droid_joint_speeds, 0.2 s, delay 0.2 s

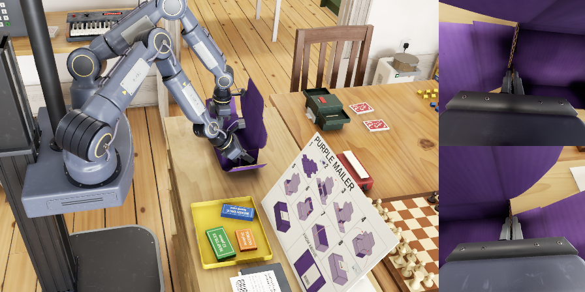R joints -52 84 -43 100 6 -21 37, 575 -25 790, 71 2 -70, 3 -100 0, 2. L joints -9 59 -14 89 -13 38 15, 507 173 791, -5 0 -100, 2 -100 0, 2. Torso joints 537. Base. Camera 190 -1141 1764, 19 76 -62, 98 -21 3

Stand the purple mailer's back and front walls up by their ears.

[0.00, 0.00, 0.00, 0.00, 0.00, 0.00, 0.00, 1.00, 0.00, 0.00, 0.00, 0.00, 0.00, 0.00, 0.00, 0.87, 0.000, 0.000, 0.000, 0.00]
